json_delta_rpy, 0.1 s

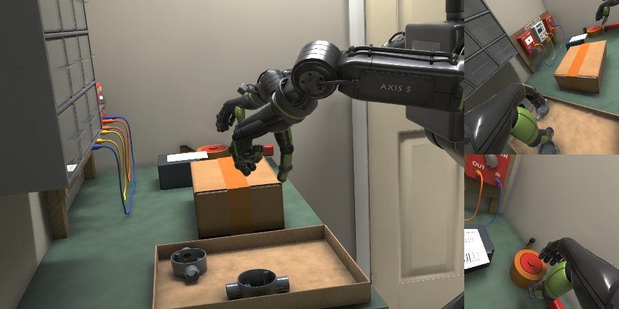R 549 -426 112, 35 -10 -93, 62 -72 31, 50, tips 15 15 124, 21 79 125, 4 79 125, -12 80 122, -27 82 109. L 497 327 197, 1 -22 -98, -80 59 -14, 48, tips 15 -15 124, 23 -78 125, 6 -78 125, -10 -40 66, -22 -39 60. Base. Camera 559 1201 450, -1 -97 -24, -100 3 -8

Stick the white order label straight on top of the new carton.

{"right": {"position": {"x": 3.0, "y": 11.4, "z": 1.0}, "rotation": {"roll": -2.6, "pitch": -3.2, "yaw": 4.9}}, "left": {"grip": 0.51}}
